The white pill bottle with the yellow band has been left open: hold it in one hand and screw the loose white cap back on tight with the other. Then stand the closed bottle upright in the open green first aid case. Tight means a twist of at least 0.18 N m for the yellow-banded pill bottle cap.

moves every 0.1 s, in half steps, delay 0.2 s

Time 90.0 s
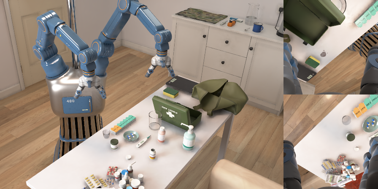C532 R441701580500600500599500515115t500428616i515570617m485570617e385623628 L533691625500600500401500486115t500572616i515429617m485429617e485611680

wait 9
L499502498i500501500m500501500
L497510483496498498500t500495500i500506500m500506500
L494522464493494497500t500488500i500512500m500512500
L491532447490490495500t500488500i500512500m500512500
L488540435484488493500t500489499i500511499m500511499
L486544431481486493500t500490499i500511499m500511499
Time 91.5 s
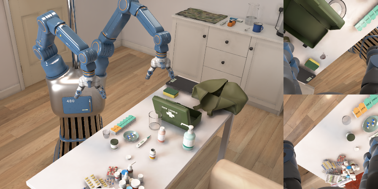C532 R441701580500600500599500515115t500428616i515570617m485570617e385623628 L532695619502600497402501482105t500565617i515437618m485437618e486612677

L486544429480484491500t500489500i500511500m500511500
L487544426480482491500t500488499i500512498m500512498
L485546427478482490500t500488496i500512495m500512495
L486546429478482490500t500488494i500512493m500512493
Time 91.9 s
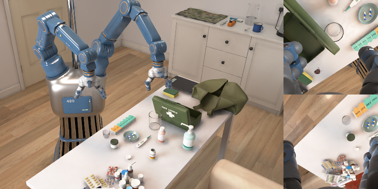C532 R441701580500600500599500515115t500428616i515570617m485570617e385623628 L530704604509598484404504471081t500553616i515449617m485449617e488615669

L486544429476482489500t500487493i500512494m500512494
L487544426476480489500t500495499i500504500m500504500
L487546426476480489500t500499499i500502499m500502499
L486548429478482490500t500497498i500503498m500503498
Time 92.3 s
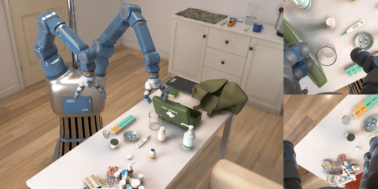C532 R441701580500600500599500515115t500428616i515570617m485570617e385623628 L527714588520594470410505457053t500539610i515463611m485463611e487619659

L487548430478482490500t500494497i500505498m500505498
L488550432478482490500t500500499i500500499m500500499
L488554432479484489500t500499499i500501499m500501499
L489558436482484490500t500500499
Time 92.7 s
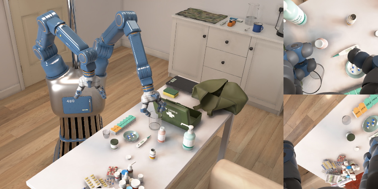C532 R441701580500600500599500515115t500428616i515570617m485570617e385623628 L524725572531586459417503444046t500535609i515466610m485466610e479626641

L490558438483486492500
L492558446487490494500
L494558457492494495500
L494550468
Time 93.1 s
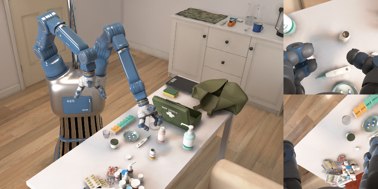C532 R441701580500600500599500515115t500428616i515570617m485570617e385623628 L521738558540578453424500436046t500535608i515467609m485467609e465640623

L495540477
L498522489
hold
hold
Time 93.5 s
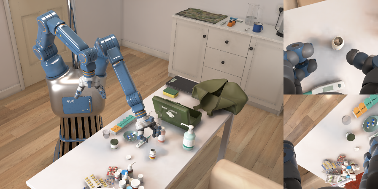C532 R441701580500600500599500515115t500428616i515570617m485570617e385623628 L520749552542577452425500434046t500535608i515467609m485467609e463650617

hold
hold
hold
L493516488t500499500i500501500m500501500
L487534475t500496498i500503499m500503499
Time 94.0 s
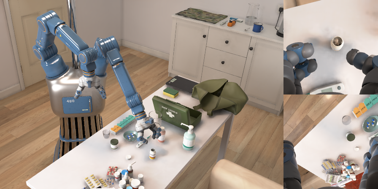C532 R441701580500600500599500515115t500428616i515570617m485570617e385623628 L520749552542577452425500434046t500535608i515467609m485467609e463650617

L498552471t500499500i500501500m500501500
L515558472t500495498i500504499m500504499
L521552480t500499500i500501500m500501500
L516538483t500497499i500503499m500503499
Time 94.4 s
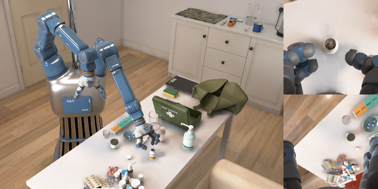C532 R441701580500600500599500515115t500428616i515570617m485570617e385623628 L521759546542577452425500434042t500533607i515468609m485468609e464661613

L508518490t500501502i500499501m500499501
hold
Lt500502501
hold
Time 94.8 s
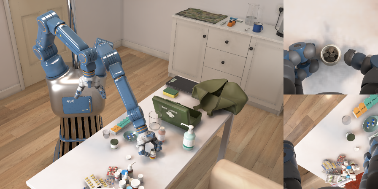C532 R441701580500600500599500515115t500428616i515570617m485570617e385623628 L523764543542577452425500434041t500532608i515469609m485469609e466667612

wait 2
Lt500495500i500505500m500505500
hold
Li500505500m500505500
Lt500495500i500505500m500505500
Lt500495500i500505500m500505500
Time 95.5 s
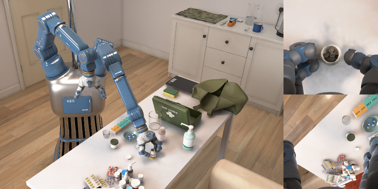C532 R441701580500600500599500515115t500428616i515570617m485570617e385623628 L523764543542577452425500434035t500529608i515472610m485472610e466667612

Lt500495500i500505500m500505500
Lt500495500i500506500m500506500
Lt500500499i500501500m500506500
Lt500499499i500501499m500501499
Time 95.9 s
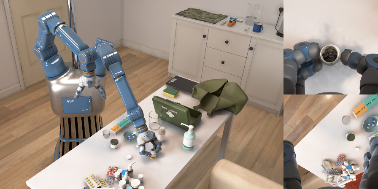C532 R441701580500600500599500515115t500428616i515570617m485570617e385623628 L523764543542577452425500434026t500525608i515476610m485476610e466667612

Lt500497498i500503498m500502498
Lt500494497i500504497m500503497
Lt500494497i500505497m500504497
Lm500505497
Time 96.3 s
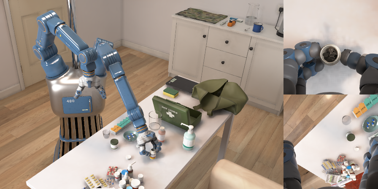C532 R441701580500600500599500515115t500428616i515570617m485570617e385623628 L523764543542577452425500434025t500525608i516477610m485478610e466667612

hold
hold
R504502488516516483500t500504500i500495500m500495500 L498474501i499504498
R510504475534532467500t500511500i500489500m500489500 L498444501500502500500
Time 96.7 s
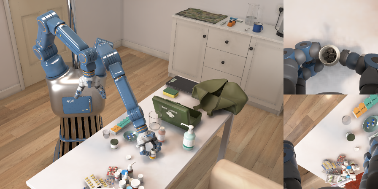C532 R441701580500600500599500515115t500428616i515570617m485570617e385623628 L523764543542577452425500434023t500523607i516478609m484477610e466667612

R510506470541538460500t500511500i500489500m500488500 L496416500500510500500
R512506474541536460500t500510499i500490499m500490499 L489400505503520501500
R512504478540536459500t500510499i500490499m500490499 L480390513504530502500
R510506478540538459500t500511500i500489500m500489500 L468388517506538501500
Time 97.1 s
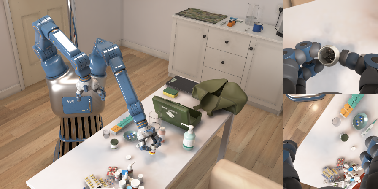C532 R443703575524595521597477490100t500438617i515560618m485560618e378631617 L522751543540577450421500438022t500523607i516478609m484478610e469652618

R508506479541538460500t500512500i500488500m500488500 L457390522506544501500t500496499i498504499m502506497e579412597
R509506480541538460500t500512500i500488500m500488500 L446394527507548503500e584430605
R510506482538538460500t500511500i500488500m500488500 L437396532506550501500e572444604
R510504482538538460500t500512500i500488500m500489500 L425404535506550501500
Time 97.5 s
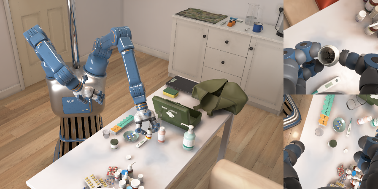C532 R445704570558573536579459455076t500450616i515549618m485548618e368640608 L514727547523579444407501463022t500523607i516478609m484478610e484633637

R510504482541538460500t500503500i500498500m500497500 L418412535507546503500
R512506481541538460500t500510498i500492499m500492499 L414422532505542504500
R513506483538536460500t500503500i500497500m500497500 L415436529504532502500
R514504484538536460500t500508498i500494499m500494499 L417452526504522502500
